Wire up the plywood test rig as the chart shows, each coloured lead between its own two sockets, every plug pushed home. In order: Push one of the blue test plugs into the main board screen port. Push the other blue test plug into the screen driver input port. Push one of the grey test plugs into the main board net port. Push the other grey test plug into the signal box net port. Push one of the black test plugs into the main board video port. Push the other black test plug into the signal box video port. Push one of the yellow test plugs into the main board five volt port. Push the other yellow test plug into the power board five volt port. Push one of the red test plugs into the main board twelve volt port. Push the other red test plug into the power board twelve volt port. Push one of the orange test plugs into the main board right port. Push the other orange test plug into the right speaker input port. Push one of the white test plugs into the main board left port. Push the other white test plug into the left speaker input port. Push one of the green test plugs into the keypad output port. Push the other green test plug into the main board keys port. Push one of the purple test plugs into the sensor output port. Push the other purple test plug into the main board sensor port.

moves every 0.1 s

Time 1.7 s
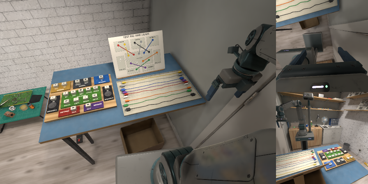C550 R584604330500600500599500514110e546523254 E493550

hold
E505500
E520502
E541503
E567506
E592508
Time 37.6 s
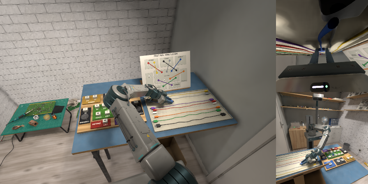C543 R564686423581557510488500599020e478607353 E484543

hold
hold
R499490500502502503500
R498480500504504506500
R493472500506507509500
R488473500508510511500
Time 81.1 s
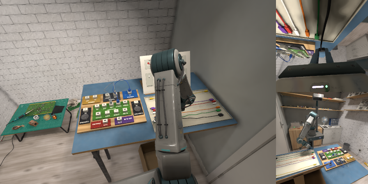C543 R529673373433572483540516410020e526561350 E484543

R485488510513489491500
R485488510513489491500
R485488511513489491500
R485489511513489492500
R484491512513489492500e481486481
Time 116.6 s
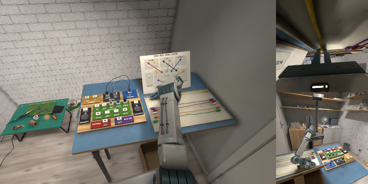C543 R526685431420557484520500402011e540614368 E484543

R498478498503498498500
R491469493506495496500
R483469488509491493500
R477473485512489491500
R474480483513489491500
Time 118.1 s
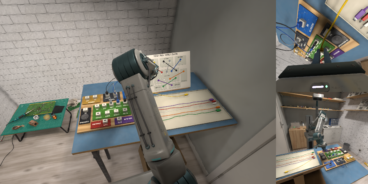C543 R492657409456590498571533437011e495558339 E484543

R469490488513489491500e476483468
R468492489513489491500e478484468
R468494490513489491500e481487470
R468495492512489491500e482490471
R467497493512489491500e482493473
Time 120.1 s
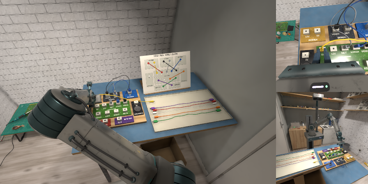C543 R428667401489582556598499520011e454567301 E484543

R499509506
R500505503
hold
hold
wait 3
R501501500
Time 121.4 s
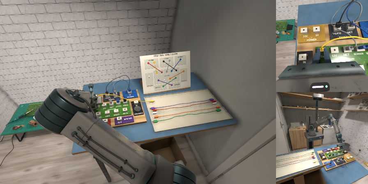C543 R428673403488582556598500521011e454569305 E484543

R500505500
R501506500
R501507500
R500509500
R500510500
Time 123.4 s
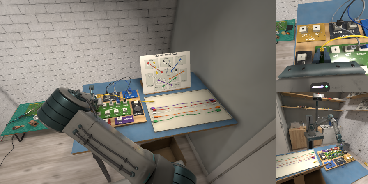C543 R428676403488582556598500521011e454570307 E484543

hold
R500501500499500500510
hold
hold
R501499500
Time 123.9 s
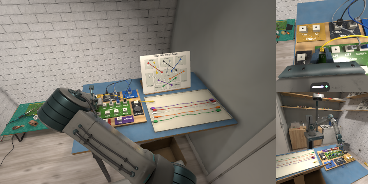C543 R428676403488582556598500521021e454570307 E484543

R501498500
R501491497499500499500
R502480494499499498496
R505467491498496497500
R511459490496494495500
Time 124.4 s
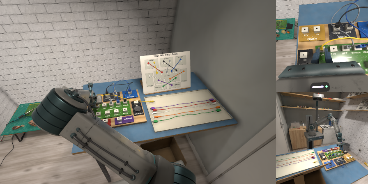C543 R429668401489583554597498523017e455566302 E484543

R520465495494492492500
R526479500493490489500
R531490505492488488500
R532494506491488488500
R532495506491488488500
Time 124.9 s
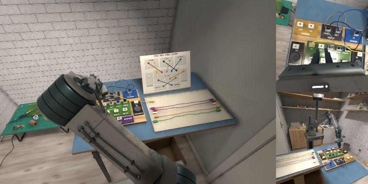C543 R443657401496591542589485542017e463557304 E484543

R531496507492488487500e506501514
R531497507492488488500e505502514
R531497507492488488500
R532497507491488488500
R532498507492488488500
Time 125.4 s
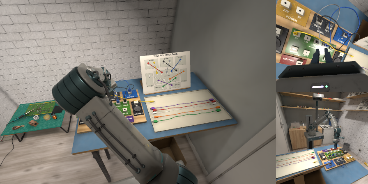C543 R459655405508596528573475564017e467558312 E484543

R532499507492488488500
R532500507492488488500
R532501507492488488500
R531502507492488488500
R531504507492488488500
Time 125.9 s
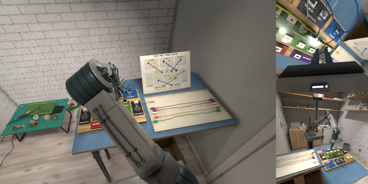C543 R476655409524595518551472581017e470560320 E484543

R531505508492488488500e500513514
R532505507492488488500
R532506507492488487500
R531507507492488487500
R531509508492488488500
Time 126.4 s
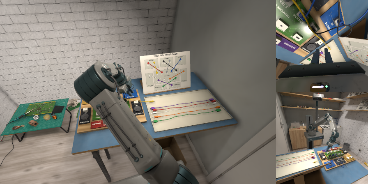C543 R492658413542590512525476594017e471566328 E484543

R530509508492488488500
R530510508492488488500
R529510508492488488500
R530510508492488488500
R531511508492488488500e496519510
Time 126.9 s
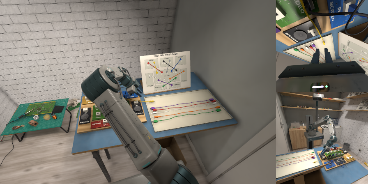C543 R508664417558581510499488599017e471574334 E484543

R531513508493488488500
R527517508494490489500
R523522506495492492500
R517526505496494495500
R512527502498497497500
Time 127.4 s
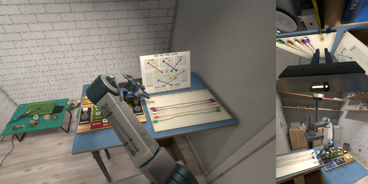C543 R521674421569572513482500598017e470585340 E484543

R506524501
R503519500
R501511500500499500500
R501506500
R500502500500500500500
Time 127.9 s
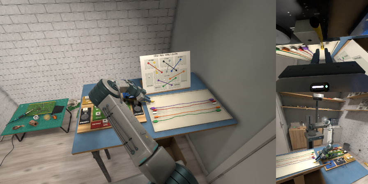C543 R523682421569571513480501598017e470590343 E484543

hold
hold
R501500500
R502501501500501500500
R504501502501502500500
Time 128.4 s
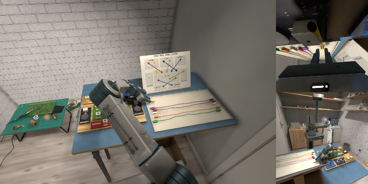C543 R523683422570571512481501598017e470591343 E484543

R505501502501502500500
R505501502501502500500
R505502501
R505503501
R505503501
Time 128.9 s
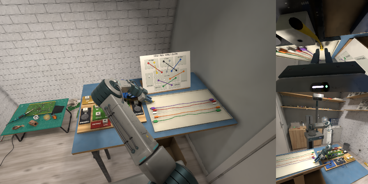C543 R526684423570571512484500599017e472592345 E484543

R504503501
R504504500
R503504500
R502505500
R501505501
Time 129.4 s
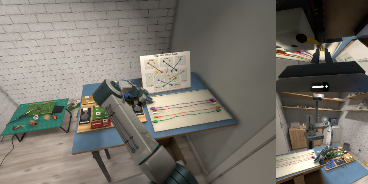C543 R528686423570571512484500599017e472594346 E484543

R501505500
R500505500
R500500500
hold
hold
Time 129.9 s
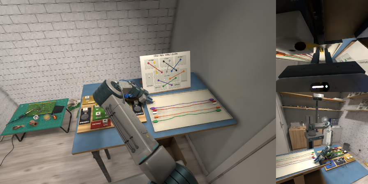C543 R528687423570571512484500599017e472594346 E484543

hold
hold
hold
R500500500500500500483
hold
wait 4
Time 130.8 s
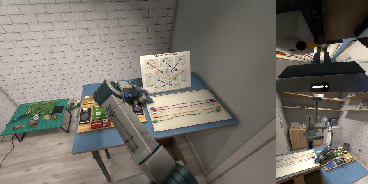C543 R528687423570571512484500599011e472594346 E484543

R499489500501501501500
R497478499502503503500
R489468499505506507500
R480466498507509510500
R472469498508511512500
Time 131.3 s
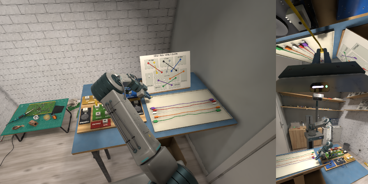C543 R521673422563577511494491599011e474583343 E484543

R468475498508512512500
R467478499508512512500
R467479499508512513500
R467479499509512513500e500482488
R467481499509512512500e498485487
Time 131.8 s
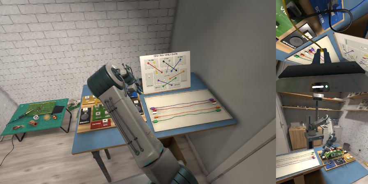C543 R504662422546588512519477595011e475572337 E484543

R465483499508512512500e499486488
R464485499508511513500e500486488
R465486499509511513500
R463488499509512513500
R462491499508512512500
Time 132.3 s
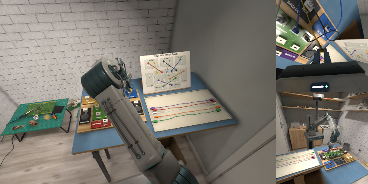C543 R485654421529594518545470584011e475565330 E484543

R462493500508511512500
R461495500509511513500
R461496500509512513500
R461499500509512513500
R461501500509511512500e488501488
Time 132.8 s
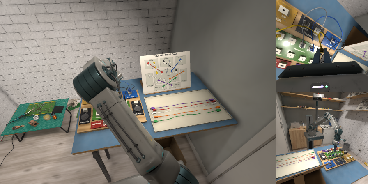C543 R465653420512595528568472567011e472563325 E484543

R461501500509511512500e487502487
R461500500509511512500e487503487
R461500500509512513500
R461500500509512513500
R461500500509511513500
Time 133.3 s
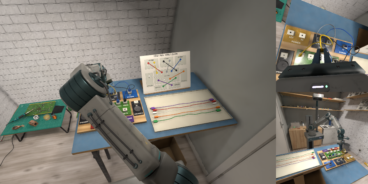C543 R444653420499591542586480547011e465564318 E484543

R461501501509511512500
R461501501509511512500
R460503501509511512500
R462512503509511512500
R467522506508510511500
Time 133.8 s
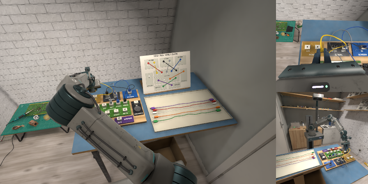C543 R424657421490582556597494525011e456571312 E484543

R477530511506507508500
R488532514503504505500
R496527514
R498519510501500501500
R499509506
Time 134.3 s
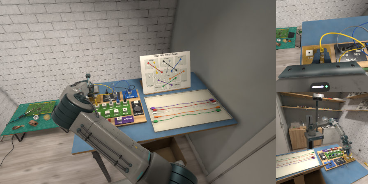C543 R419669427488579560598499520011e451584317 E484543

R500504502
R501502501
hold
R500500500
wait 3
R500501500499500500500
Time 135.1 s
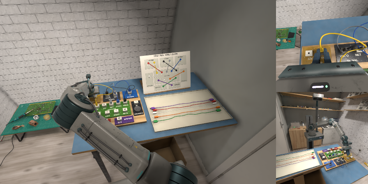C543 R419671427488579561598499520011e451585317 E484543

R500503500
R501505501499500500500
R501505501
R501505500
R500505500
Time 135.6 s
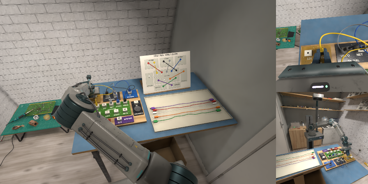C543 R419673428488579560598500520011e452586319 E484543

R500505500
R500506500499500500500
R500507500
R500508500e499505501
R500510500e498507502
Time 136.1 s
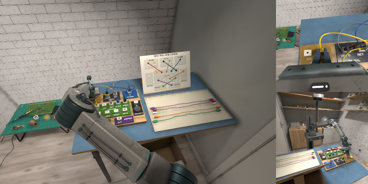C543 R419674428488579560598500520011e451587319 E484543

R500511500e499506502
R500512500e500505503
R500512500e500505503
Re500504502
R500506500
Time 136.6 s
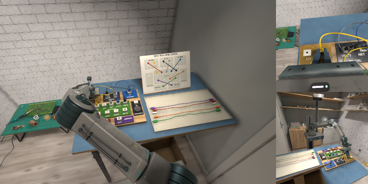C543 R418675428488579560598500520011e451588319 E484543

R500504500
R500502500
R500501500
hold
hold
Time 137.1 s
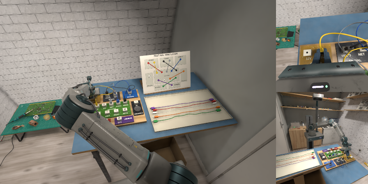C543 R419675428488580559598500520011e451588319 E484543

R500501500500500500510
hold
hold
hold
R501494499
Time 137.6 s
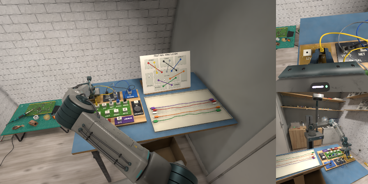C543 R419675427488580559598500520021e451588319 E484543

R501484496
R504471491499500501495
R509461487497501502500
R518462486494504504500e511465488
R529474487491508506500e516468495
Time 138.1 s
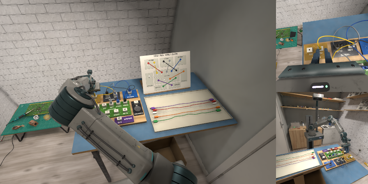C543 R424660422487582555599505516016e455575314 E484543

R535487490488510508500
R538494493487511508500
R537496493487511508500
R535497493487511509500
R535497493486511509500
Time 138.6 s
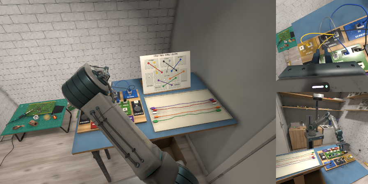C543 R443656418483591538597521494016e467562319 E484543

R536497493486510509500
R534496493487510508500
R535496493487510508500e520491512
R534497493487511509500e520493512
R535499493487511509500e521495514
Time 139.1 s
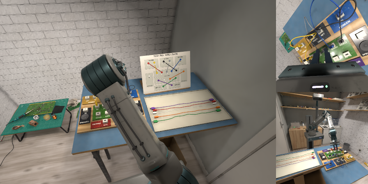C543 R461655415474594520590532469016e479557325 E484543

R536499493487510509500
R536500493487510508500
R536502493487511508500
R536502493487511509500
R537503493487510509500
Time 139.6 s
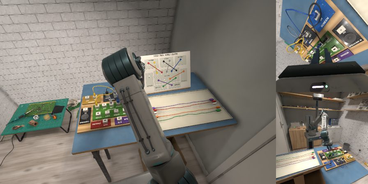C543 R480655411461592504576534445016e491555333 E484543

R537505494487510509500
R535507494487510509500
R536508494487511508500e521511520
R536508494487511508500e521513520
R536510494487510509500e524515521
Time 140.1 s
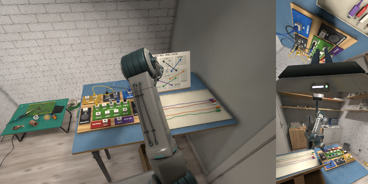C543 R499658408447585492559529425016e503560343 E484543

R536510494487510509500
R536511494487511509500
R535511494487511508500
R535511495487510509500
R535510495487510509500
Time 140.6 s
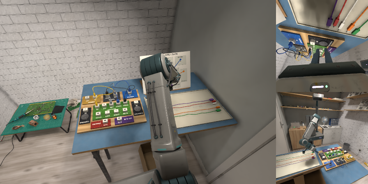C543 R518664406433572484539517410016e518569354 E484543

R536510495487511509500
R535513495488510508500e530526515
R533517495488510508500
R526521496490508507500
R516525497493506505500
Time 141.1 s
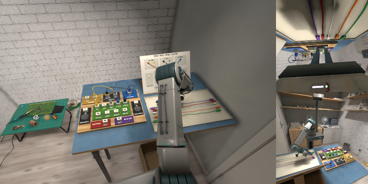C543 R534673404421559483522502402016e534582361 E484543

R506525497
R499521498499501500500
R498514499
R498508500500500500500
R499504500
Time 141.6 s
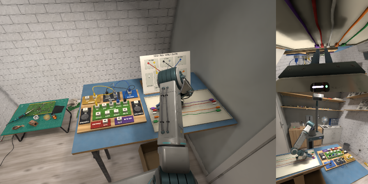C543 R534681403420557483520500402016e537589364 E484543

hold
hold
hold
R501503500500500500497
R502506499
R502507499
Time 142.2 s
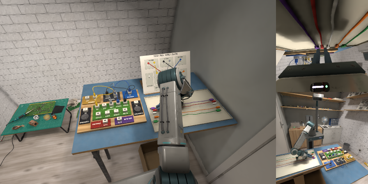C543 R534682403420557483520500402013e537590364 E484543

R500506499
R499506500
R499506500
hold
hold
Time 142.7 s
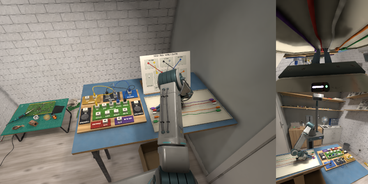C543 R534685403420557483520500402013e537592364 E484543

R500500499500500500487
hold
R500500500
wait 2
R502500500
R505500501
